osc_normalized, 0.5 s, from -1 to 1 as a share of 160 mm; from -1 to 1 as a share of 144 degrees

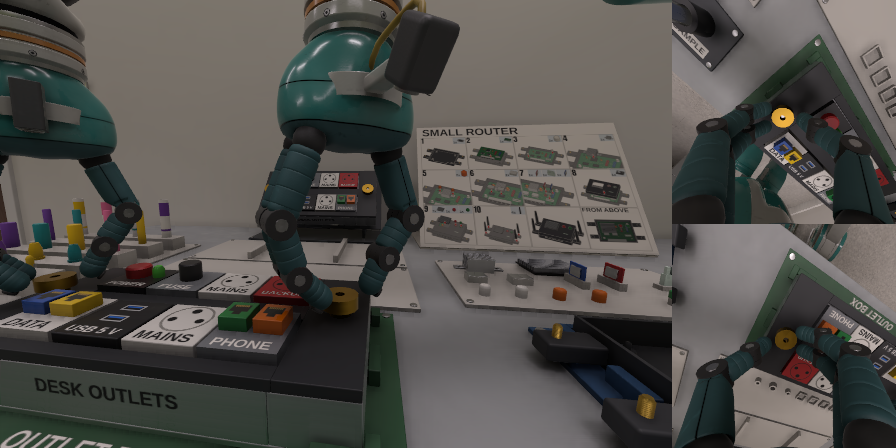R 366 25 68, -3 3 -100, -50 87 4, 27, tips 0 -23 145, 12 21 146, -12 21 147. L 376 262 66, -3 2 -100, 71 -70 -4, 27, tips 0 22 145, 12 -21 146, -12 -21 146. Base. Camera 184 10 134, 98 11 -16, 11 -99 0

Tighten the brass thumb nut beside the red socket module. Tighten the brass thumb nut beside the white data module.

[0.006, 0.013, 0.001, 0.004, 0.003, 0.446, 0.58, 0.000, 0.000, 0.000, 0.000, 0.000, 0.000, 0.000, 0.000, 0.000, 0.004, 0.012, 0.000, 0.001, 0.004, 0.445, 0.58, 0.000, 0.000, 0.000, 0.000, 0.000, 0.000, 0.000, 0.000, 0.000, 0.000, 0.000, 0.000]
